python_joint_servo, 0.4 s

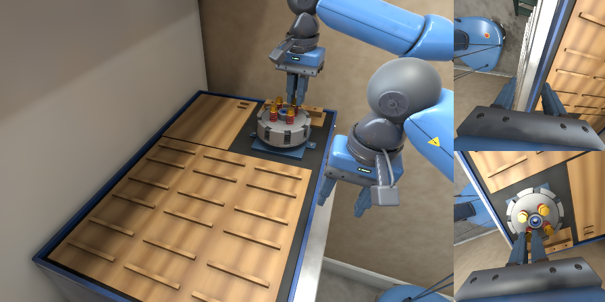R joints -19 38 72 0 -110 108, 613 -34 122, 0 0 -100, 100 2 0, 13. L joints -4 -2 123 0 -113 -71, 426 189 82, 14 -1 -99, 96 25 13, 52. Torso joints 832. Base. Camera 384 557 476, 47 -61 -64, -82 -57 -6
right.servo_j([-0.329, 0.661, 1.256, -0.001, -1.917, 1.877])
right.gripper.move(0.013)
left.servo_j([-0.074, -0.034, 2.140, 0.003, -1.970, -1.242])
left.gripper.move(0.052)
torso.move(0.832)
base.move(0.000, 0.000, 0.000)

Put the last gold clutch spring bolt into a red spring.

right.servo_j([-0.329, 0.661, 1.254, -0.001, -1.915, 2.744])
right.gripper.move(0.007)
